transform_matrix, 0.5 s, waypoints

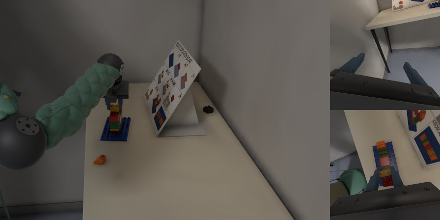R 621 -207 893, 21 44 -87, 90 -43 0, 31. L 328 241 771, 93 0 -37, -17 -88 -44, 110. Base. Camera 189 -1499 1471, 41 82 -40, 90 -43 3
right matrix: 0.378 0.901 0.212 0.621 0.784 -0.434 0.443 -0.207 0.492 -0.002 -0.871 0.893; gripper: 0.031
left matrix: 0.327 -0.175 0.929 0.328 -0.469 -0.883 -0.001 0.241 0.820 -0.435 -0.371 0.771; gripper: 0.110
base: 0.000 0.000 0.000

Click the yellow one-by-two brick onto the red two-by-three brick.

right matrix: 0.371 0.905 0.211 0.621 0.783 -0.426 0.452 -0.208 0.499 -0.002 -0.867 0.882; gripper: 0.000
left matrix: 0.326 -0.174 0.929 0.327 -0.469 -0.883 -0.001 0.241 0.821 -0.435 -0.369 0.771
